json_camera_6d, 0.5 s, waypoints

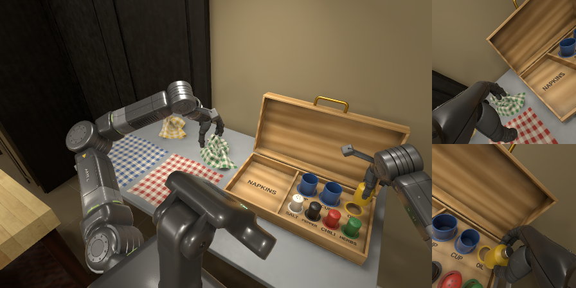R 455 135 737, 2 79 62, 58 -51 63, 38, tips 15 18 124, 24 71 125, 6 70 125, -10 42 56, -22 42 51. L -18 -20 855, 1 79 62, -62 49 -61, 72, tips 15 -3 124, 24 -90 125, 7 -90 125, -10 -41 66, -22 -40 59. Base. Camera 724, -1 -79 -62
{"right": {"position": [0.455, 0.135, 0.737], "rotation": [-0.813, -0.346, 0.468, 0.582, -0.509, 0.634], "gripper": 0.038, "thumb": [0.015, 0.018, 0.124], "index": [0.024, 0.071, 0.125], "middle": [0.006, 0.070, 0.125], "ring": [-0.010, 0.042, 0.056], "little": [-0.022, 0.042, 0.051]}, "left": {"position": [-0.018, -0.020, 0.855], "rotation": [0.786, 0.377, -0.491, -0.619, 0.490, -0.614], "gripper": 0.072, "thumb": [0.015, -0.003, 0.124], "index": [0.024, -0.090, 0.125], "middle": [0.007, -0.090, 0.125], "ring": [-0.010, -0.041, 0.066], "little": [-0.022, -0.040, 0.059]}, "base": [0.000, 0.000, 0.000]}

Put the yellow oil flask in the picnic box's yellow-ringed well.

{"right": {"position": [0.470, 0.164, 0.792], "rotation": [-0.806, -0.351, 0.477, 0.592, -0.510, 0.625], "gripper": 0.023, "thumb": [0.017, 0.042, 0.118], "index": [0.023, 0.059, 0.122], "middle": [0.006, 0.058, 0.121], "ring": [-0.011, 0.042, 0.056], "little": [-0.021, 0.041, 0.051]}, "left": {"position": [-0.019, -0.020, 0.855], "rotation": [0.785, 0.376, -0.492, -0.619, 0.489, -0.614], "gripper": 0.072, "thumb": [0.015, -0.003, 0.124], "index": [0.024, -0.090, 0.125], "middle": [0.007, -0.090, 0.125], "ring": [-0.010, -0.041, 0.066], "little": [-0.021, -0.040, 0.059]}, "base": [0.000, 0.000, 0.000]}
